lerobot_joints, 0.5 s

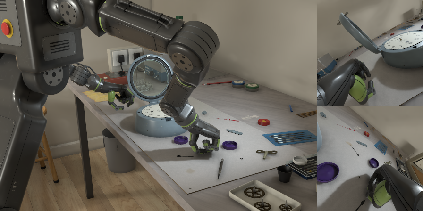R joints 14 77 -71 116 -2 -56 115, 314 -403 -1, 2 2 -100, 84 -54 1, 0, tips 17 40 106, 19 53 108, 7 44 71, -10 41 62, -21 39 57. L joints 50 40 -97 99 -13 -25 92, 449 45 26, 16 -34 -93, -83 47 -31, 3, tips 17 -34 107, 18 -60 107, 6 -43 74, -10 -40 66, -21 -39 59. Torso joints 469. Base. Camera -638 -989 554, 74 59 -33, 61 -79 -4
{"right_j1.pos": 14.4, "right_j2.pos": 77.3, "right_j3.pos": -70.5, "right_j4.pos": 115.7, "right_j5.pos": -1.8, "right_j6.pos": -55.9, "right_j7.pos": 114.7, "right_grip.pos": 0, "right_thumb_x.pos": 17.5, "right_thumb_y.pos": 39.7, "right_thumb_z.pos": 106.3, "right_index_x.pos": 19.0, "right_index_y.pos": 52.5, "right_index_z.pos": 107.7, "right_middle_x.pos": 6.7, "right_middle_y.pos": 43.6, "right_middle_z.pos": 70.5, "right_ring_x.pos": -9.5, "right_ring_y.pos": 41.1, "right_ring_z.pos": 62.4, "right_little_x.pos": -21.3, "right_little_y.pos": 39.4, "right_little_z.pos": 56.7, "left_j1.pos": 49.5, "left_j2.pos": 40.4, "left_j3.pos": -96.6, "left_j4.pos": 98.7, "left_j5.pos": -12.8, "left_j6.pos": -25.3, "left_j7.pos": 92.2, "left_grip.pos": 3, "left_thumb_x.pos": 17.4, "left_thumb_y.pos": -33.9, "left_thumb_z.pos": 106.6, "left_index_x.pos": 18.3, "left_index_y.pos": -59.7, "left_index_z.pos": 107.4, "left_middle_x.pos": 6.1, "left_middle_y.pos": -43.4, "left_middle_z.pos": 74.2, "left_ring_x.pos": -10.0, "left_ring_y.pos": -40.2, "left_ring_z.pos": 66.2, "left_little_x.pos": -21.4, "left_little_y.pos": -39.3, "left_little_z.pos": 59.4, "t1.pos": 469.1, "forward.pos": 0.0, "left.pos": 0.0, "turn_left.pos": 0.0}

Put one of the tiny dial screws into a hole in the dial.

{"right_j1.pos": 14.2, "right_j2.pos": 77.0, "right_j3.pos": -70.6, "right_j4.pos": 115.3, "right_j5.pos": -2.1, "right_j6.pos": -55.7, "right_j7.pos": 114.8, "right_grip.pos": 1, "right_thumb_x.pos": 17.6, "right_thumb_y.pos": 40.7, "right_thumb_z.pos": 105.7, "right_index_x.pos": 18.9, "right_index_y.pos": 51.6, "right_index_z.pos": 106.9, "right_middle_x.pos": 6.7, "right_middle_y.pos": 43.5, "right_middle_z.pos": 70.4, "right_ring_x.pos": -9.6, "right_ring_y.pos": 41.2, "right_ring_z.pos": 62.2, "right_little_x.pos": -21.1, "right_little_y.pos": 39.3, "right_little_z.pos": 56.7, "left_j1.pos": 49.5, "left_j2.pos": 40.4, "left_j3.pos": -96.6, "left_j4.pos": 98.7, "left_j5.pos": -12.8, "left_j6.pos": -25.3, "left_j7.pos": 92.2, "left_grip.pos": 3, "left_thumb_x.pos": 17.3, "left_thumb_y.pos": -33.7, "left_thumb_z.pos": 106.7, "left_index_x.pos": 18.2, "left_index_y.pos": -59.8, "left_index_z.pos": 107.5, "left_middle_x.pos": 6.0, "left_middle_y.pos": -43.3, "left_middle_z.pos": 73.4, "left_ring_x.pos": -10.0, "left_ring_y.pos": -40.2, "left_ring_z.pos": 66.2, "left_little_x.pos": -21.1, "left_little_y.pos": -39.3, "left_little_z.pos": 59.5, "t1.pos": 469.1, "forward.pos": 0.0, "left.pos": 0.0, "turn_left.pos": 0.0}
